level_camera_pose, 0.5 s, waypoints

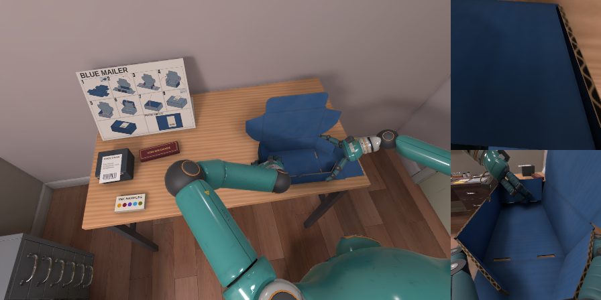R 332 840 465, -90 43 -6, -6 0 100, 126, tips 0 -92 134, 12 90 136, -12 85 139. L 119 843 458, -4 72 69, -100 2 -8, 34, tips 0 26 145, 12 -29 146, -12 -21 146. Base. Camera 880, -4 85 52, 100 5 0
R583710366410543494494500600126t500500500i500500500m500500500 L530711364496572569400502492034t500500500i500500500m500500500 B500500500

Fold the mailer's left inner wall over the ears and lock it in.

R582710366410543495494500600126i500499501m500501500 L529712364494571570400501491015t500489497i500512499m500509498
